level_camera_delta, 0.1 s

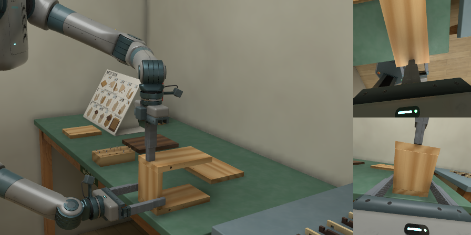R -64 553 1212, 84 -1 54, 54 0 -84, 119. L -67 432 1211, 0 100 0, 54 1 -84, 0. Base. Camera 599, 1 25 97, 100 -3 0

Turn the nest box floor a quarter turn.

R501501500500501500490 L496472511500500499500 B500500500
